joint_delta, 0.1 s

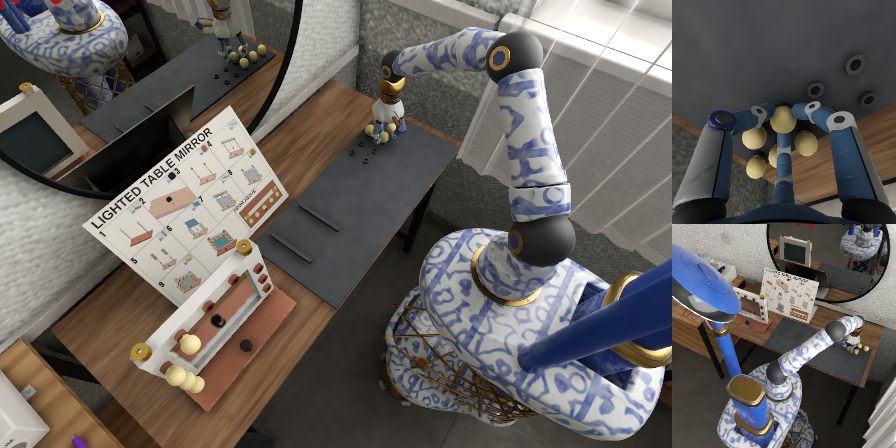R joints 45 52 28 82 -27 53 -33, 546 -248 41, 0 0 -100, 92 39 0, 25, tips 0 -20 146, 17 9 146, -19 11 146. Torso joints 469. Base. Camera 171 507 905, 30 -41 -86, -80 -60 0

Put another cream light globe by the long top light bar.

R501494502500503506498485t500510496i486493493m513493494 B500500500
